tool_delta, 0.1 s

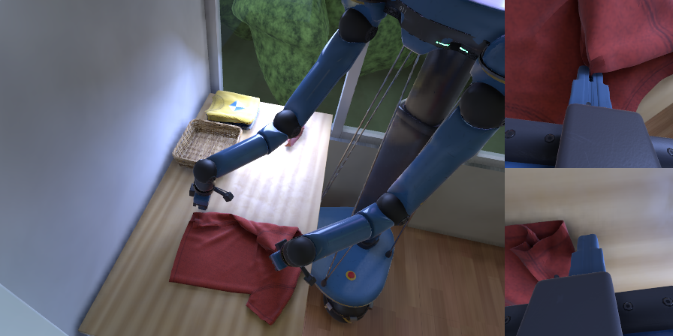R -149 1008 700, -13 99 11, 16 -9 98, 0. L 116 1003 499, -15 92 36, 87 -5 49, 2. Base. Camera 1036, 2 75 66, 100 -3 0

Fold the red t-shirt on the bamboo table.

R500500500500500500501 L499500500500500500515 B500500500
